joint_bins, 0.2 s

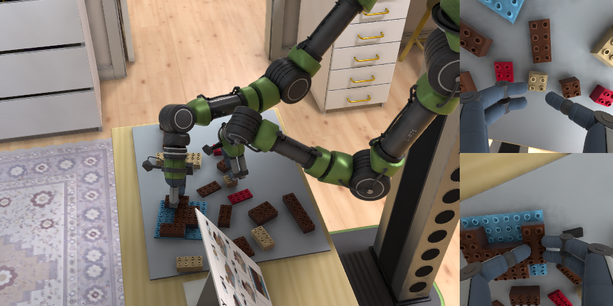R joints -21 39 60 32 -75 123, 673 65 35, 2 -1 -100, -24 -97 0, 15, tips 0 -16 129, 12 15 130, -12 16 130. L joints -19 13 105 33 -93 131, 512 7 52, 0 0 -100, 22 -98 0, 23, tips 0 21 129, 12 -20 131, -12 -19 130. Torso joints 628. Base. Camera 733 1135 1200, -14 -72 -68, -98 19 0

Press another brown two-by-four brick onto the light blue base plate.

128 129 126 128 129 127 0 128 128 128 128 128 128 128 128 128 128 128 127 128 128 128 48 128 128 128 128 128 128 128 128 128 128 128 128 128
